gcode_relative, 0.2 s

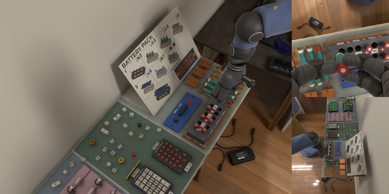R 686 -142 146, -1 7 -100, -28 96 7, 5, tips 0 -15 158, 15 12 160, -15 14 160. Base. Camera 227 318 1092, 53 -15 -83, -40 -91 -9

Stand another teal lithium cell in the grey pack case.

G91 G1 X-4.2 Y13.2 Z0.0 A0.4 B-0.1 C-14.5 S0.0
M100 (index) 0.0 -1.1 0.1
M100 (middle) 0.0 -1.2 -1.1
